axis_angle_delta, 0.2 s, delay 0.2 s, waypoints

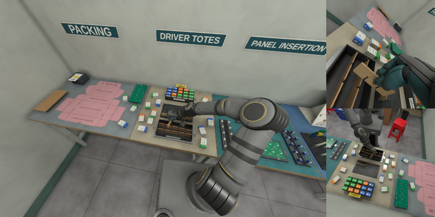R 444 162 93, 3 3 -100, 43 90 4, 0, tips 13 34 104, 18 43 105, 4 45 105. Base. Camera 15 167 752, 62 7 -78, 12 -99 0

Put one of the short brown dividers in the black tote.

position: -3.7 -0.6 -0.8; rotation: 0.06 0.01 1.00 20.7; gripper: 0.0; thumb: 0.4 2.7 -1.4; index: -0.2 -1.9 -1.1; middle: -0.1 -0.8 -0.5
base: 0.0 0.0 0.0
